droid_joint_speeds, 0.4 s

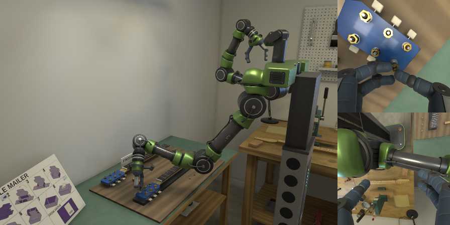R joints 14 93 114 9 104 -9, 222 -273 1548, -17 4 -98, 99 0 -17, 90, tips 0 -54 146, 12 53 147, -12 53 147. L joints 26 28 82 -46 -108 -102, 525 534 929, -5 5 -100, -51 86 7, 0, tips 0 10 129, 12 -11 131, -12 -5 129. Torso joints 636. Base. Camera -280 1441 1672, 54 -79 -27, -82 -57 1

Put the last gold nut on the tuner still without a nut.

[0.00, 0.00, 0.00, 0.00, 0.00, 0.00, 0.29, 0.000, 0.000, 0.000, 0.000, 0.000, 0.000, 0.000, 0.000, 0.000, 0.00, -0.01, -0.05, 0.01, 0.04, 0.04, 1.00, 0.000, 0.000, 0.000, 0.000, 0.000, 0.000, 0.000, 0.000, 0.000, 0.000, 0.000, 0.000, 0.000]
